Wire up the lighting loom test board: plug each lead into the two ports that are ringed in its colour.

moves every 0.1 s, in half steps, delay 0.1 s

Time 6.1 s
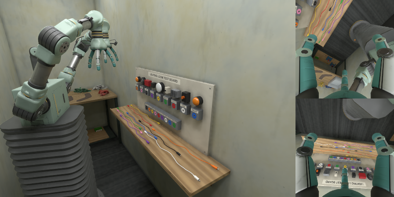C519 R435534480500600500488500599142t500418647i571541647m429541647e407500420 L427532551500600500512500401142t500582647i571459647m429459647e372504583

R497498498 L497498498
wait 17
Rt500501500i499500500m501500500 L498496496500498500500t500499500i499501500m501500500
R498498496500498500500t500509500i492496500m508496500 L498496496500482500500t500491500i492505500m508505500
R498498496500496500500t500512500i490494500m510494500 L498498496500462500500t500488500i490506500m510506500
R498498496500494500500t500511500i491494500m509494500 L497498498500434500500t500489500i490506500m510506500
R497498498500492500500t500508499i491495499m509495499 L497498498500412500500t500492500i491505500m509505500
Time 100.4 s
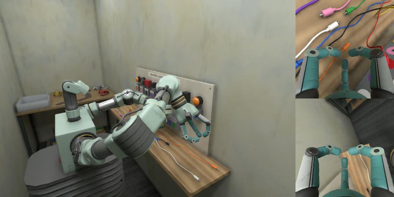C519 R553596385550581470430559541022t500481633i517509633m483509632e490565343 L510658525472581552460441570022t500519633i517491632m483491632e463594522

L489528519
L492526510
L494520506
L495512504
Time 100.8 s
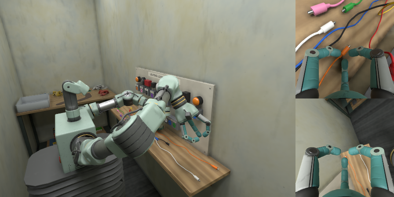C519 R553596385550581470430559541022t500481633i517509633m483509632e490565343 L509664528472581552461441571022t500519633i517491632m483491632e463597524

hold
L495504504500500500500i499499501
hold
Li499498501
hold
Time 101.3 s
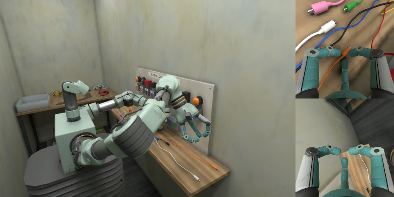C519 R552596385550581470430559541022t500481633i517509633m483509632e490565343 L509664528472581551461442571022t500519633i517492632m483491632e463598525

Lt500496500i496500501m504501501
Lt500495499i495501500m504502500
L497506505t500495500m504502500
Lt500496500i495502500m505502500
L497504505t500496500i495501500m505502500
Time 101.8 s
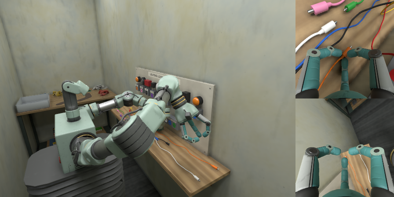C519 R552596385550581470430559541022t500481633i517509633m483509632e491565343 L509665528472581551461442571014t500514632i515493633m487493633e463598525

Lt500501500i495501500m504502500
Li494501500m505503500
Li494501499m500500499
Lt500498499i496500498m503501498
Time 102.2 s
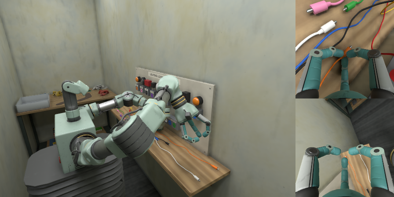C519 R552596385550581470430559541022t500481633i517509633m483509632e491565343 L509665528472581551461442571009t500514633i512496634m490495633e463598525

Lt500495497i493501495m505502495
Lt500495498i495501496m505502497
hold
L498504504i494501497m506503497
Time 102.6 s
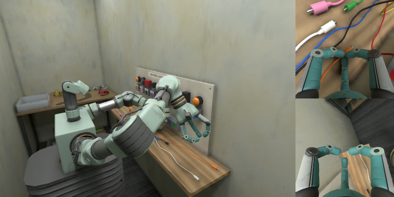C519 R552596385550581470430559541022t500481633i517509633m483509632e490565343 L509665528472581551461441571006t500511630i510497632m491495632e463598525

Lt500498500i494501496m506503496
L496506503t500497499i493502495m507504495
hold
Lt500496499i491502495m508504494
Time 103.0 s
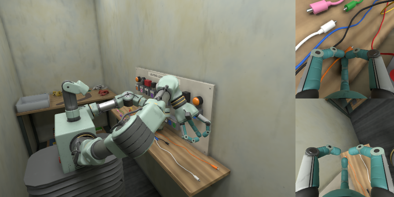C519 R552596385550581470430559541022t500481633i517509633m483509632e491565343 L509665528472581552461441571005t500511630i510497632m491495633e463598525

Lt500495498i491503494m509505493
Li490503493
L496504503t500495498i489503492m510506492
L497494505i489503492m511505492
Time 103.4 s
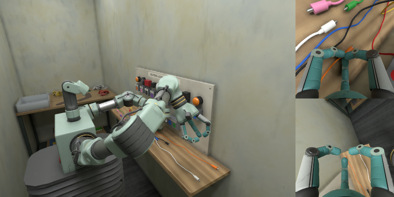C519 R553596385550581470430559541022t500481633i517509633m483509632e491565343 L509665528472581551461441571002t500508628i510498632m492497632e463598525

L497478505i489503493
L496462503t500497499
L496450500t500498500i490502494m509504494
L496450498i492501495m508503495
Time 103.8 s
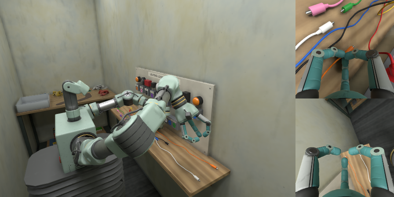C519 R553596385550581470430559541022t500481633i517509633m483509632e490565343 L509660529472581552461441571001t500508629i510498632m492497632e462594524

L496466500i491502495
L497482501t500498500
hold
hold
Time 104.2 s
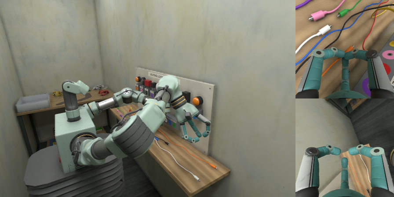C519 R553596385550581470430559541022t500481633i517509633m483509632e490565343 L509656529472581552461441571001t500507630i509497633m492497633e462592524

Lm509504494
hold
L496492500500504500500
L495484502500508500500
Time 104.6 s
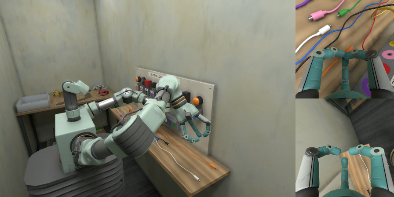C519 R553596385550581470430559541022t500481633i517509633m483509632e490565343 L509656529472581552462441571001t500507630i509497633m492497633e462591524

L493470505500516500500
L489458508500524500500
L486446508500532500500
L484438512500538500500
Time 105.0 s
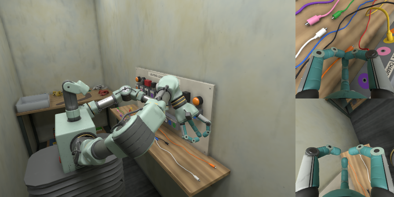C519 R553596385550581470430559541022t500481633i517509633m483509632e490565343 L508650530479581555471441575001t500507630i509497633m492497633e458586527

L484434512500540500500
L483432514500542500500
L481436514500542500500
L477444522500542500500
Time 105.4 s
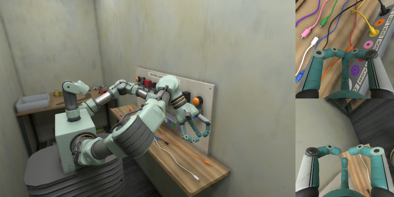C519 R552596385550581470430559541022t500481633i517509633m483509632e490565343 L506638532494581559491441580001t500507630i509497633m492497633e450576532

L472458530500542500500
L465470538500542500500
L458484548500542500500
L455492553500542500500
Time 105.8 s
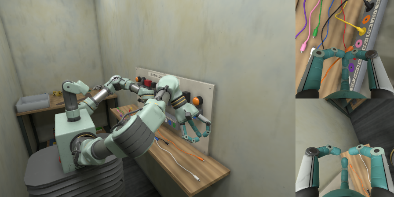C519 R553596385550581470430559541022t500481633i517509633m483509632e490565343 L501633538509581559512441580001t500507630i509497633m492497633e439571543

L453496556500542500500
L451498555500542500500
L451498555500542500500
L453498556500542500500
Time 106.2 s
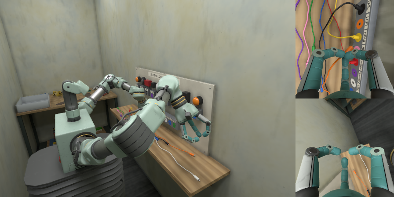C519 R552596385550581470430559541022t500481633i517509633m483509632e490565343 L494633548524580554533441573001t500507630i509497633m492497633e423572556

L453500556500542500500
L453502556501542498500
L453508556501542498500
L453512556501542498500
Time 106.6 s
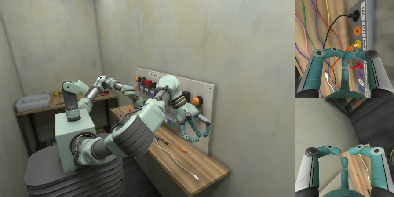C519 R552596385550581470430559541022t500481633i517509633m483509632e490565343 L486633557538580546550440562001t500507630i509497633m492497633e405577568

L460518553500544500500
L470522550500544500500
L491524545500540500500
L509522542501534498500
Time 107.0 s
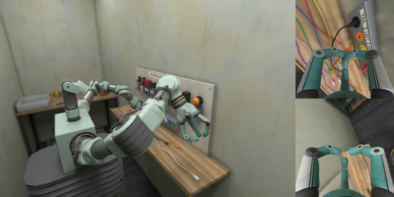C519 R552595385550581470430559541022t500481633i517509633m483509632e491565343 L481637566549580535565440547001t500507630i509497633m492497633e388587575

L525516534501524498500
L529512525500516500500
L525506516500508500500
L516504509t500498499
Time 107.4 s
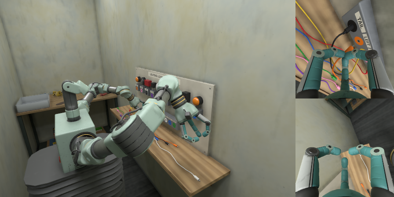C519 R552596385550581470430559541022t500481633i517509633m483509632e491565343 L486640572553580529570440539001t500507630i509497633m492497633e388591576

L507500504
L504500502
hold
hold
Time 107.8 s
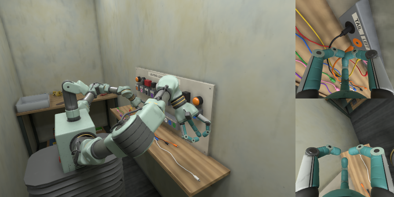C519 R552595385550581470430559541022t500481633i517509633m483509632e491565343 L488641572553580529570440538001t500507630i509497633m492497633e389591576

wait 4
L499496497
hold
hold
L498498499
